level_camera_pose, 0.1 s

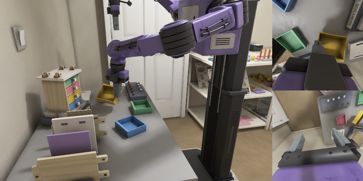R -123 60 1219, 0 100 0, 14 0 -99, 94. L -99 344 843, -7 100 3, -92 -8 39, 2. Base. Camera 428, -1 36 93, 100 3 0
R469515555500600500514500401094 L475586461493600503408492539002 B500500500

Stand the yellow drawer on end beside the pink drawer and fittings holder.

L475584472499597524408490538000
